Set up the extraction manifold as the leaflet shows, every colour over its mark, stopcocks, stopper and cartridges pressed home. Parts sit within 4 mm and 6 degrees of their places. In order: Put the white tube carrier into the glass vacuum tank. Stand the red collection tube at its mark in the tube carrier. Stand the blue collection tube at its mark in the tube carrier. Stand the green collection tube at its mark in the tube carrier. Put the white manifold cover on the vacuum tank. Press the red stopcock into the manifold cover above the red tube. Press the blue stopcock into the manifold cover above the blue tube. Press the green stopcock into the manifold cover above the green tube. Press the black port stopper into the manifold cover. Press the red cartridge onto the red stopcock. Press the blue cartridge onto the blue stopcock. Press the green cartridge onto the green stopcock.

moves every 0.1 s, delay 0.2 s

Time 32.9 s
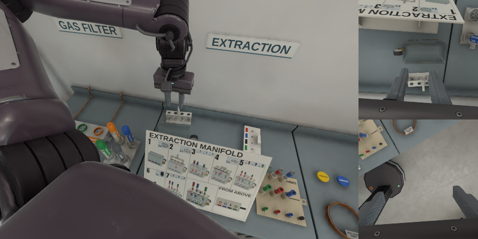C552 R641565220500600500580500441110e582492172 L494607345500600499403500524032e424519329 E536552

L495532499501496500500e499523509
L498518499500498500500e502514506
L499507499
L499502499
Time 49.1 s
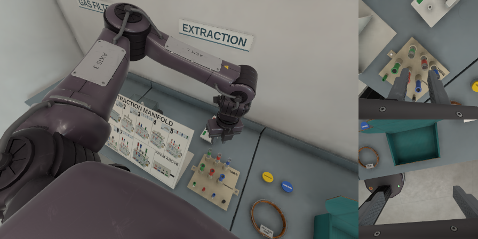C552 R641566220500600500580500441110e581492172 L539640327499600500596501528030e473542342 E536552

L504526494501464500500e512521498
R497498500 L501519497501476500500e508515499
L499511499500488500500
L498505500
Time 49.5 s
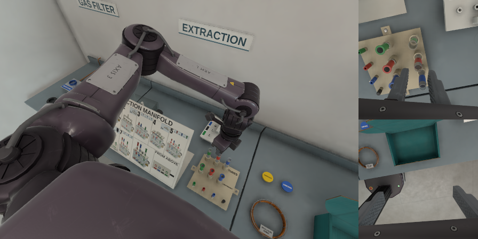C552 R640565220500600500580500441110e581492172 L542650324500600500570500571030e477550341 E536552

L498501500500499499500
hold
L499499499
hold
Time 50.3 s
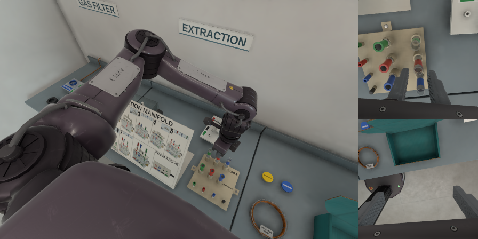C552 R640565220500600500580500441110e581492172 L542653325500600500567500574030e477552341 E536552

L499511500
L499510500500500500500
L498507499
hold
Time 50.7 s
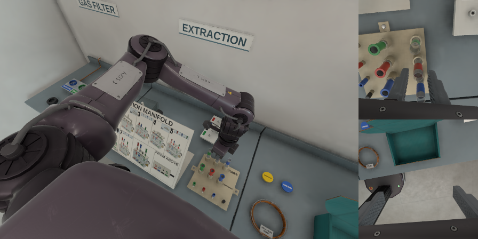C552 R640565220500600500580500441110e581492172 L542658324500600500567500574030e478555341 E536552

L499499500
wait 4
L498499501
hold
hold
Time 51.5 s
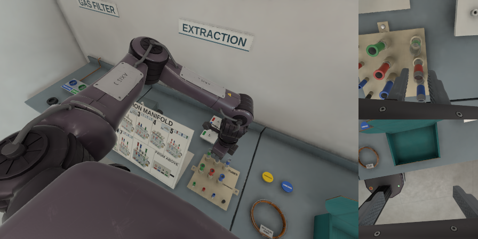C552 R640565220500600500580500441110e581492172 L542659324500600500567500574030e478556341 E536552

hold
L499500499
L499500499500500500495
hold
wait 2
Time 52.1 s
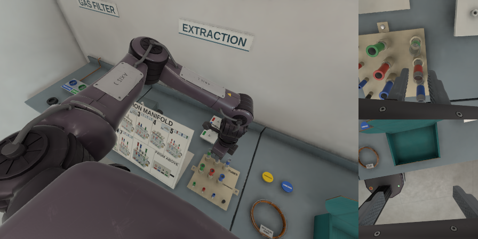C552 R640565220500600500580500441110e581492172 L542659325500600500567500574030e478556341 E536552

L499500500500500499495
hold
L498499499500500500495
hold
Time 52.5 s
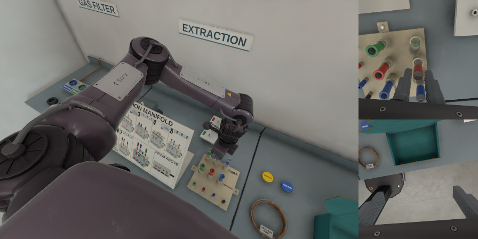C552 R640565220500600500580500441110e581492172 L542659325500600500567500574020e478556341 E536552

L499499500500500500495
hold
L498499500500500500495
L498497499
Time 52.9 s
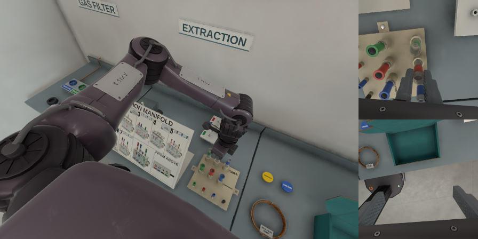C552 R640565220500600500580500441110e581492172 L542659325500600500567500574015e478556341 E536552

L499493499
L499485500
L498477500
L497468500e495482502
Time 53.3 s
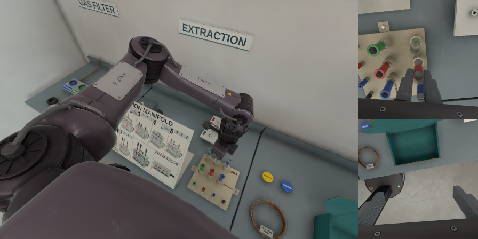C552 R640565220500600500580500441110e581492172 L542657324500600500567500574015e478554341 E536552

L497461501500499500500e495471501
L491456506e490463500
L482453512500498500500e481460499
L471459520499497500500e468467500
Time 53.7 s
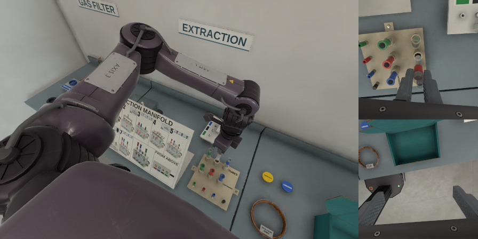C552 R640565220500600500580500441110e581492171 L542642325500600500566500575015e474542342 E536552

L461468528499497500500e457481501
L454480534500497500500e453491500
L451490537500497500500e454498498
L450497537500497501500e456504497
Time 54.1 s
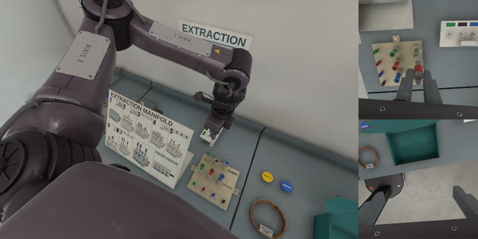C552 R640566220500600500580500441110e581492172 L528625336501600500563500577015e454532342 E536552

L451501537500496501500e459507495
L450502537501496501500e461505492
L450502537501496500500e464506490
L451502537500496500500e468507490
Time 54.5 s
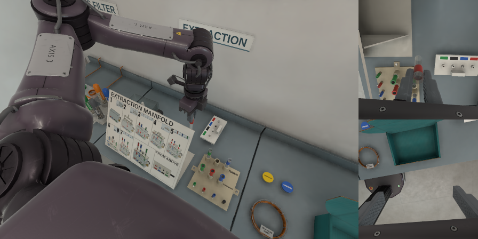C552 R641565220500600500580500441110e581492172 L507624353500600499559500581015e435534339 E536552

L450502537500496500500
L450502537501496501500
L451502537501496501500
L451502537501496500500
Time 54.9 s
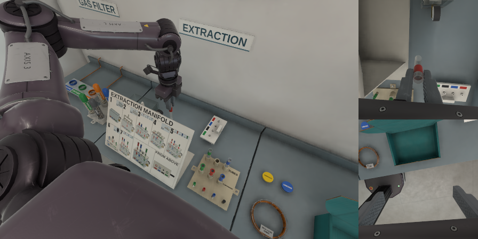C552 R641565220500600500580500441110e581492172 L485625370501600499554500584015e421538335 E536552

L451502536500497500500
L451502536500497501500
L452501536501497501500
L455501534501498500500
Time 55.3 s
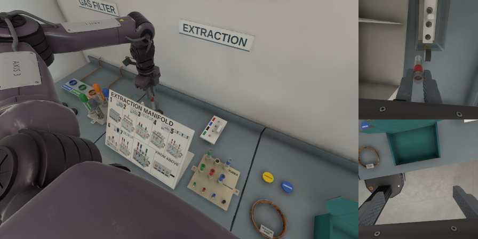C552 R641565220500600500580500441110e582492172 L463627387501600499549500587015e417541332 E536552

L460501531501498500500e513497507
L469500524
L478499516501499501500
L488500508
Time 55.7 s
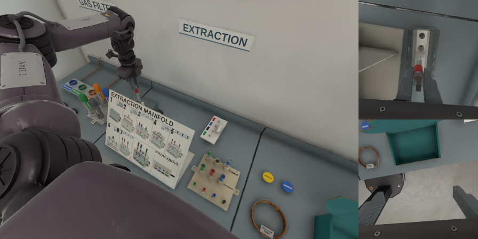C552 R641565220500600500580500441110e582492171 L444627402501600500546500589015e421541334 E536552

L495499503
hold
hold
hold
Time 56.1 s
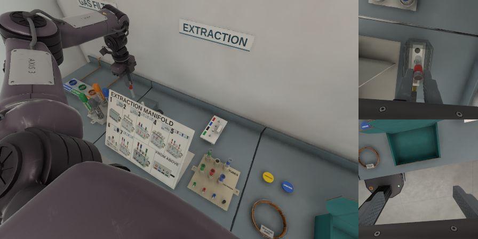C552 R641565220500600500580500441110e581492171 L439628406500600500546500589015e422541335 E536552

hold
hold
hold
L501499497
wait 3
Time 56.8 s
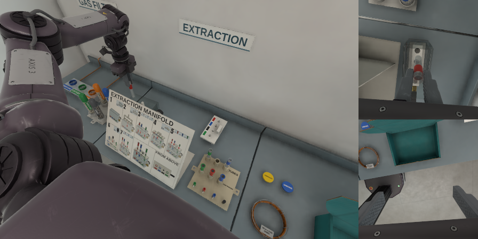C552 R641565220500600500580500441110e582492171 L439628405500600500546500589015e422541335 E536552

L498504498
L497510498500499500500
L497510498
L499508499
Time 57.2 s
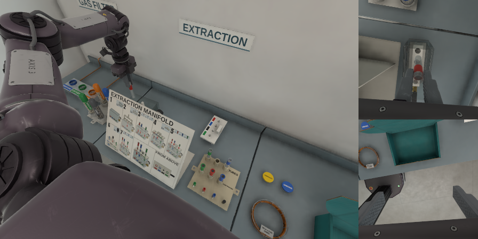C552 R641565220500600500580500441110e581492172 L439630405500600500545500589015e422542335 E536552

L500510499
L500513498
L500515498
L500516498
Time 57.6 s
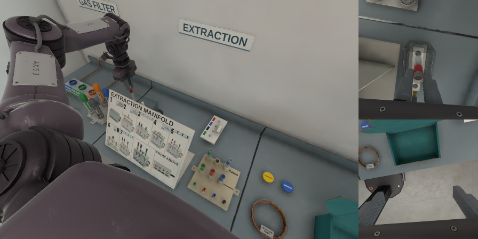C552 R641565220500600500580500441110e582492172 L439635405500600500545500589015e423544336 E536552

L500514498
L500510498
L500508499
L500508499
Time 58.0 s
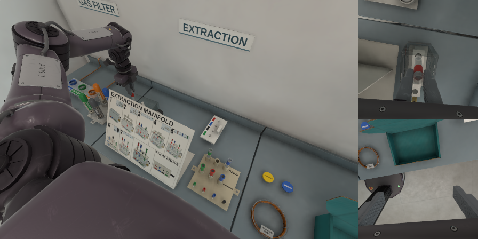C552 R641565220500600500580500441110e582492171 L438642405500600500545500589015e424546336 E536552

L500508498e504507502
L500508498e502511502
L499513498
L499519499
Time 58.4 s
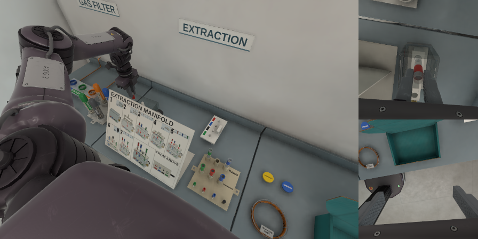C552 R641565220500600500580500441110e582492171 L439646405500600500545500589015e424550337 E536552

L500520499
L500518499
L501514499
L500509498
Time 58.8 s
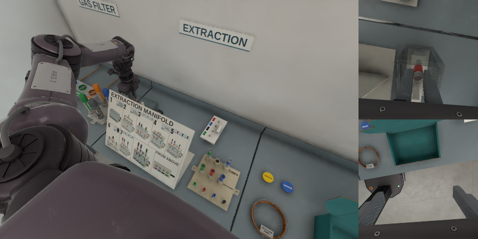C552 R641565220500600500580500441110e582492171 L438655405500600500545500589015e427554338 E536552

L499504498
hold
hold
hold
